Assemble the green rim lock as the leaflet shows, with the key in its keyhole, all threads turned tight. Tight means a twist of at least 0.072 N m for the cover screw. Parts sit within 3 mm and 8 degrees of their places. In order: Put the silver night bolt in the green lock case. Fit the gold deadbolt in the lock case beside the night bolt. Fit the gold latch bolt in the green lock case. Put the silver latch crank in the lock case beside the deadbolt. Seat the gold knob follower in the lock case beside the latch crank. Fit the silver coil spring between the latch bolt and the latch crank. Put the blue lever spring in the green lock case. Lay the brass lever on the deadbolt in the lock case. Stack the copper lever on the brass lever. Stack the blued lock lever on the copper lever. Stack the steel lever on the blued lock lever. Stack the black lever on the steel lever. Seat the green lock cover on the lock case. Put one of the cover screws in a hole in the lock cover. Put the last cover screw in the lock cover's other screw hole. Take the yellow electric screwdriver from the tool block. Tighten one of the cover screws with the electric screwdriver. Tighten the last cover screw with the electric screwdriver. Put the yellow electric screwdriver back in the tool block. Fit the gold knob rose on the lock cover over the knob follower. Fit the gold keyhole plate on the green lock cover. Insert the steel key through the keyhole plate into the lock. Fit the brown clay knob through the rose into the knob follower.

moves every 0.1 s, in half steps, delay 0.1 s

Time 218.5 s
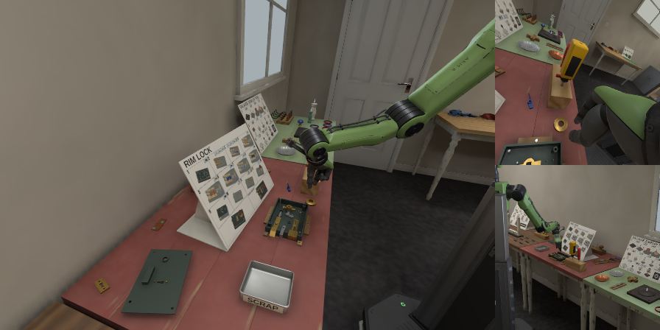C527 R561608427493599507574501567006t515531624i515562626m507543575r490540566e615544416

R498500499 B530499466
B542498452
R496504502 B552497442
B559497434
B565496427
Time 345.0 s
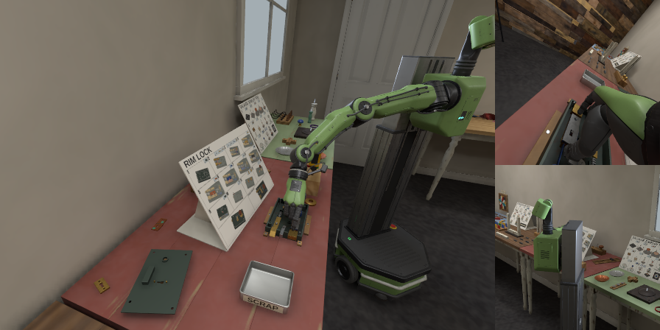C527 R544629402503600494466495406044t515506624i515587625m507544572r490540564e603552464

R500478500503500495500m500499503
R500472500501500494500r500500501
R498468499502500492500
R500472500
R500486500502500497500
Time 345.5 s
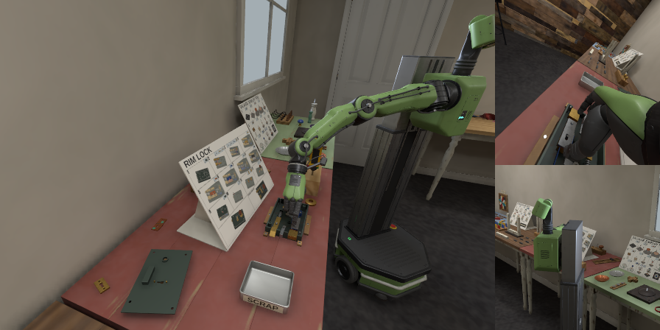C527 R544623402507600495466498406044t515506624i515587625m507543574r490540566e604550462

hold
hold
hold
hold
R501496498t500497500i500503500
R501494498498498499500
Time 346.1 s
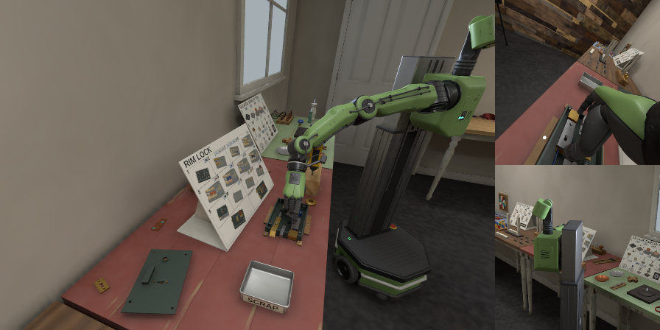C527 R544622402508600496466499406044t515506624i515587625m507543574r490540566e604549462

R501490498498496499500
R501486498497496498500
R501476494495494497500
R503464490492490498500
R510440483487482495500
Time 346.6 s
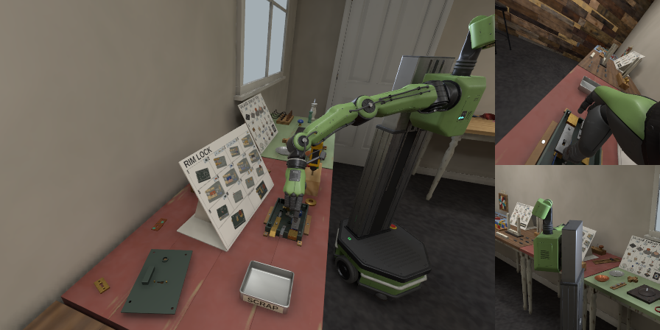C527 R544617400510599492470496405048t514504624i515589625m507543574r490540566e604549461

R517418475482476495500
R523404472478472494500
R528400472477472496500
R529400473476472498500
R534400473475472499500
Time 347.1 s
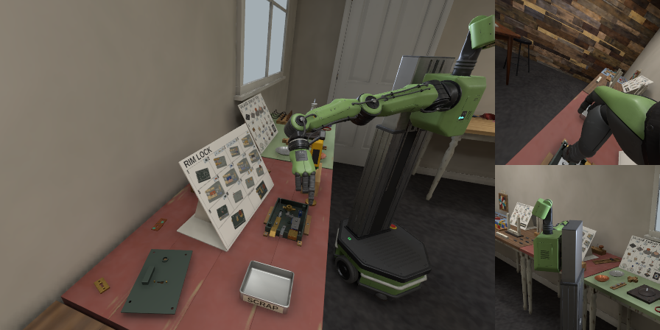C527 R550594393517596477493478403048t514504624i515589625m507543574r490540566e605547456

R534404473476472502500
R534412478477474503500
R526428483482480503500
R520450489487486502500
R510474494493492500500
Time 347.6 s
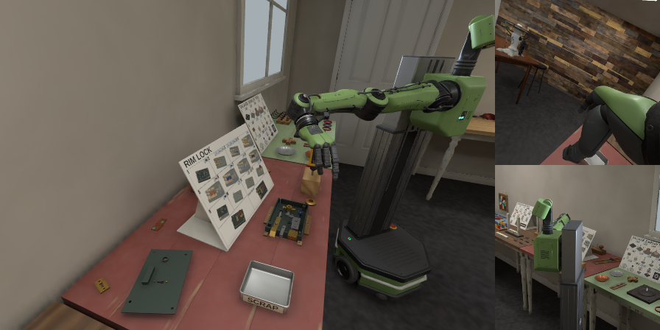C527 R557573387520591465512462408048t514504624i515589625m507543574r490540566e607541453

R505492499
hold
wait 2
B500500499
B500500495
B500500486
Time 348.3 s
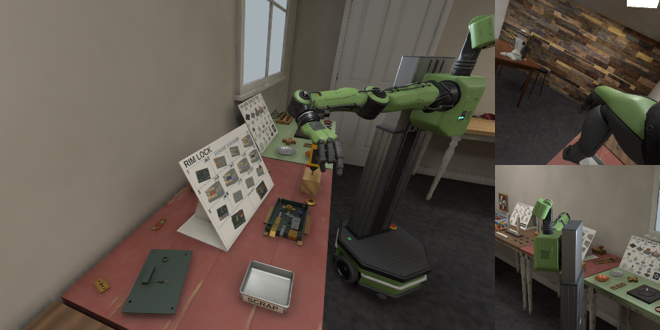C527 R557572388521591464513461409048t514504624i515589625m507543574r490540566e607541453

B500500474
R498498503 B500500463
B500500454
R498498503 B500500445
B501500437
